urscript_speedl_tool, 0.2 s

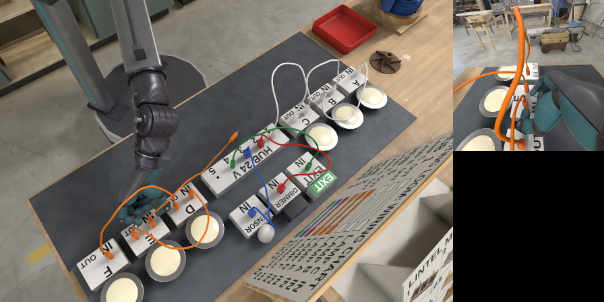R -162 709 214, 36 77 -52, -90 14 -41, 14, tips 17 24 104, 17 71 105, 7 36 84, -8 30 75, -17 31 67. Base. Camera 769, 1 87 49, 100 -1 0

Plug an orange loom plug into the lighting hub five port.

speedl(in_tool([-0.025, 0.012, -0.181, 0.00, 0.00, 0.00]), a=5)
rq_move(180)
set_thumb([-0.007, -0.034, 0.019])
set_index([-0.007, 0.034, 0.018])
set_middle([0.000, 0.000, 0.000])
set_ring([0.000, 0.003, 0.008])
set_little([0.000, 0.000, 0.000])
set_base([0.000, 0.000, 0.00])
